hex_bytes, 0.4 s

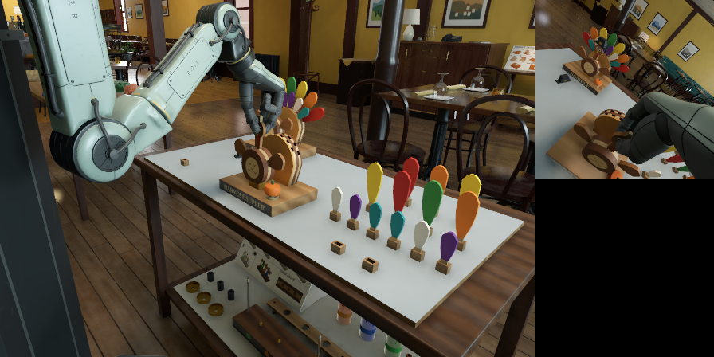R -17 217 875, 1 100 0, 73 -1 68, 2, tips 19 44 148, 31 66 150, 8 66 150, -14 51 67. Base. Camera 420, 0 38 93, 100 -1 0

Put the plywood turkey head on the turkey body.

8017D2802800800800FFF800800800800800800800800800800800800800800800
